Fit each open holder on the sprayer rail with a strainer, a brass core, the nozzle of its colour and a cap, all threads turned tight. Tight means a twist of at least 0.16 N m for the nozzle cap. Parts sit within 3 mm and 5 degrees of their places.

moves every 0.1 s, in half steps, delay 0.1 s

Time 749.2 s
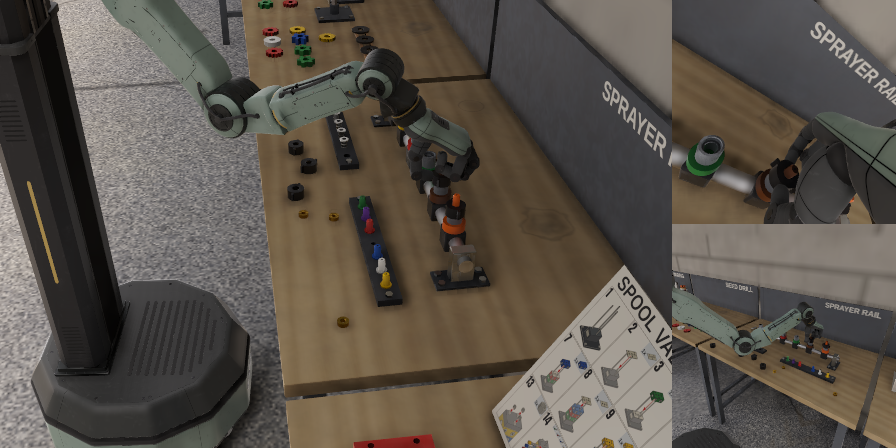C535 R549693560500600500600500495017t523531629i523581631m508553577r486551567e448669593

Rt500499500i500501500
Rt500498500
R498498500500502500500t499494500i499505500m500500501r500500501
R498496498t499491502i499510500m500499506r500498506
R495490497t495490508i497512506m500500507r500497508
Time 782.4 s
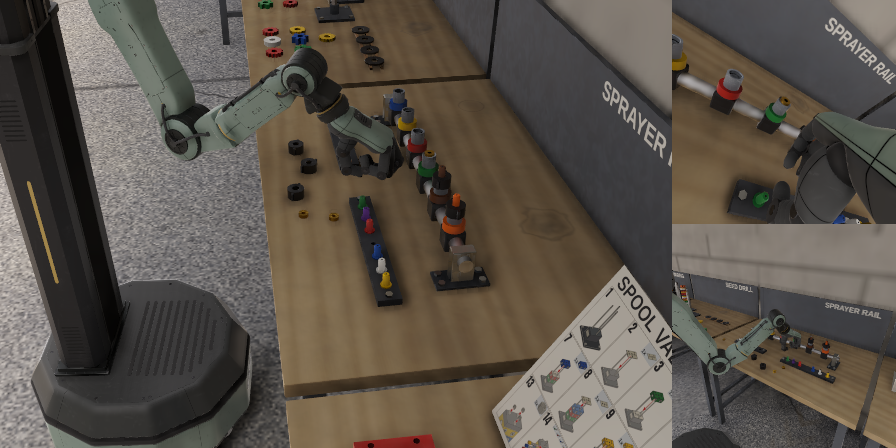C535 R514701574499600500599501486011t522535629i523577630m508553589r487548579e421690607

R490536498
R498516500500500500500
hold
R500500500
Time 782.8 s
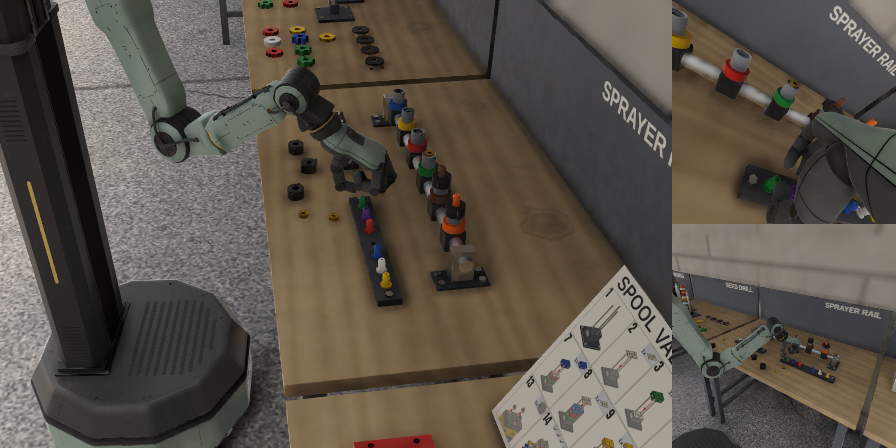C535 R512708574500600500599500485011t522535629i523577630m508553589r487548579e415692609

R500500500
R500502500
R500512500
R500524500i500498500
R500530500t500504500i501495500
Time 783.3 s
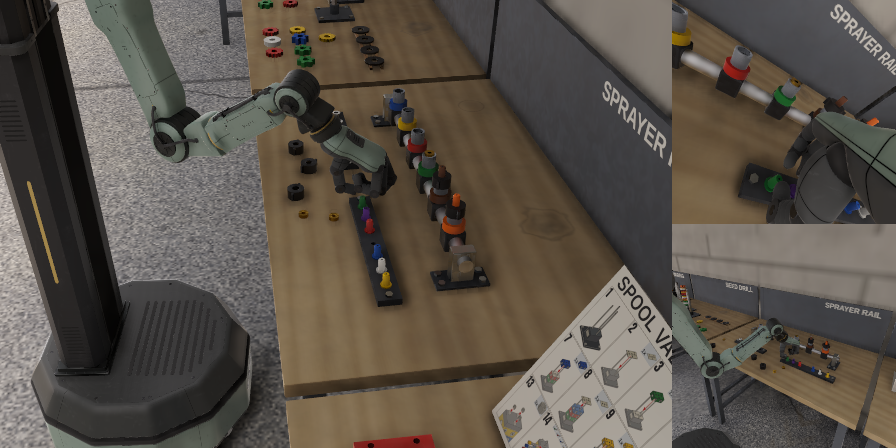C535 R512710574500600500599500485011t522536629i523577630m508553589r487548579e414693610

R500528500
R500520500i501495500
R500512500i500495500
Rt500502499i500495500
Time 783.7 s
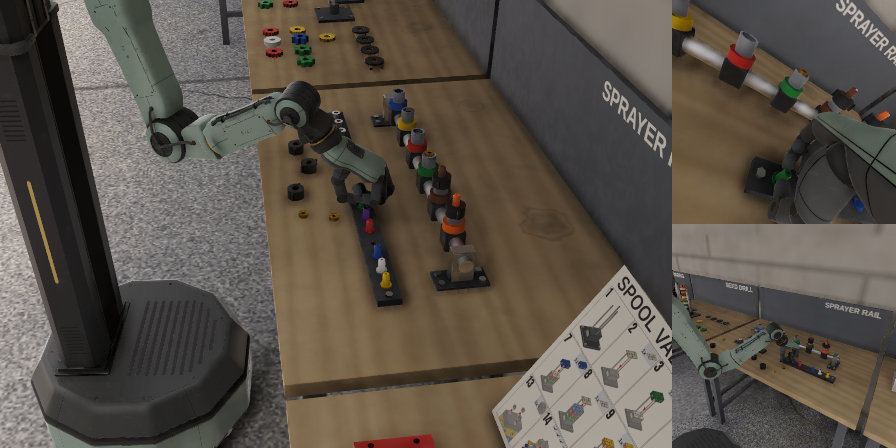C535 R512715574500600500599500485005t522539629i524572630m508553589r487548579e412693611

Rt500502500i500495500
Rt500499500i500499500
Rt500501499i500498499m500500499r500500499
Rt500504497i501496497m500499496r500500497
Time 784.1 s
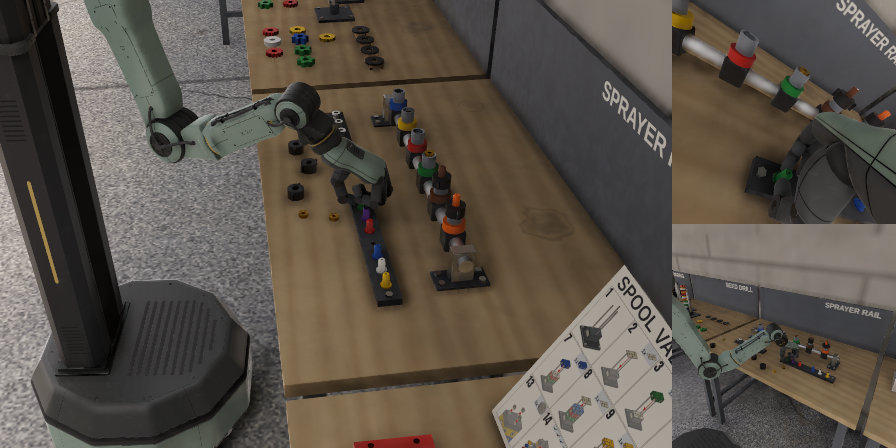C535 R512716574500600500599500485003t522539629i524569631m508553589r487548579e412694611

Rt501505497i501495497r500500496
Rm500500496
Rt501506498i501494498m500500496r500500497
R500498500m500500496r500500497
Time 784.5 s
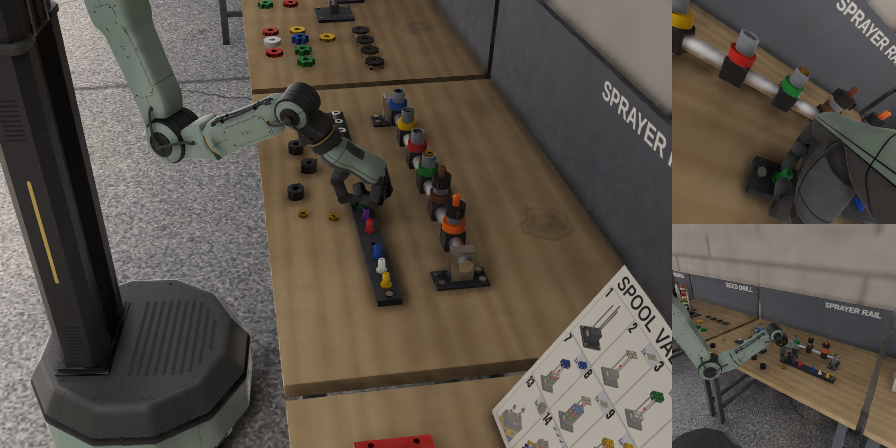C535 R512716574500600500599500485000t523541628i525568630m508552585r487548575e412694611

R500486500m500500496r500500497
R502468502m500500496r500501497
R511440505m500500496r500501497
R527418508500498500500
